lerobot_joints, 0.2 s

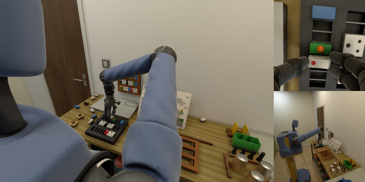R joints 109 -6 -115 90 -63 19 4, 690 246 71, -1 0 -100, -100 -4 1, 38, tips 0 -31 176, 15 29 178, -15 30 178. Torso joints 692. Base. Camera -19 -268 738, 82 34 -45, 39 -92 2
{"j1.pos": 108.8, "j2.pos": -5.8, "j3.pos": -115.4, "j4.pos": 90.1, "j5.pos": -62.5, "j6.pos": 19.1, "j7.pos": 4.2, "grip.pos": 25, "thumb_x.pos": 0.0, "thumb_y.pos": -31.5, "thumb_z.pos": 176.4, "index_x.pos": 15.2, "index_y.pos": 28.6, "index_z.pos": 177.8, "middle_x.pos": -15.2, "middle_y.pos": 29.7, "middle_z.pos": 178.4, "t1.pos": 691.6, "forward.pos": 0.0, "left.pos": 0.0, "turn_left.pos": 0.0}

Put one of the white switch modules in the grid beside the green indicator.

{"j1.pos": 108.0, "j2.pos": -6.0, "j3.pos": -115.8, "j4.pos": 89.8, "j5.pos": -62.2, "j6.pos": 18.4, "j7.pos": 4.1, "grip.pos": 15, "thumb_x.pos": 0.0, "thumb_y.pos": -17.3, "thumb_z.pos": 172.3, "index_x.pos": 15.2, "index_y.pos": 19.2, "index_z.pos": 175.5, "middle_x.pos": -15.2, "middle_y.pos": 16.2, "middle_z.pos": 174.5, "t1.pos": 691.5, "forward.pos": 0.0, "left.pos": 0.0, "turn_left.pos": 0.0}
